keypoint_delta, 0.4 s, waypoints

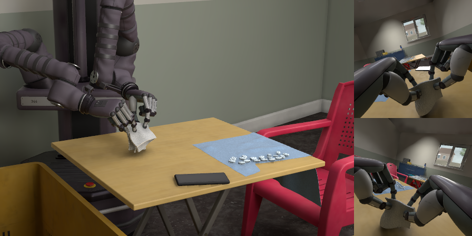R -137 524 1806, 63 76 15, 72 -51 -47, 6, tips 17 19 140, 16 43 142, 7 37 67, -9 36 59, -23 35 53. L -108 527 1859, 14 77 -62, -72 51 48, 1, tips 16 -27 140, 15 -50 141, 7 -37 67, -9 -36 59, -23 -34 53. Camera 613, 0 26 97, 100 -1 0

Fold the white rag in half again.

R541524473477510515471522519t499510498i501491496m500500500r500500500l500500500 L541523473476511516472520519t499492498i501509497m500500500r500500500l500500500
